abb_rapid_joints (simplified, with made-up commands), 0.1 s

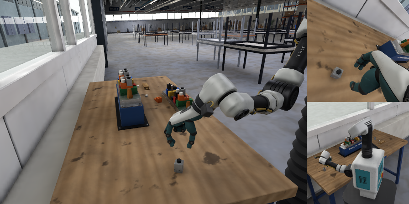R joints 33 4 71 -28 -84 57, 574 -352 958, 0 0 -100, 50 -87 0, 41, tips 15 19 124, 24 75 126, 6 75 125, -10 40 66, -22 39 60. Torso joints 448. Base. Camera 971 22 1327, -57 -74 -37, -78 62 -4
MoveAbsJ [33.1,3.7,71.0,-28.3,-83.9,56.7], v10, fine, tool0;
g_MoveTo 41.1;
Set_thumb [14.9,18.7,124.5];
Set_index [24.1,74.7,125.8];
Set_middle [6.4,74.8,125.4];
Set_ring [-9.9,40.0,65.6];
Set_little [-21.6,38.8,59.6];
Set_torso [447.7];
Set_base [0.0,0.0,0.0];

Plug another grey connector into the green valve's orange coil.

MoveAbsJ [32.8,3.3,71.8,-28.7,-84.3,56.6], v300, fine, tool0;
g_MoveTo 40.9;
Set_thumb [15.1,18.0,124.5];
Set_index [24.1,74.6,125.8];
Set_middle [6.5,74.8,125.4];
Set_ring [-9.9,40.1,65.8];
Set_little [-21.4,38.8,59.7];
Set_base [10.2,-18.0,3.6];
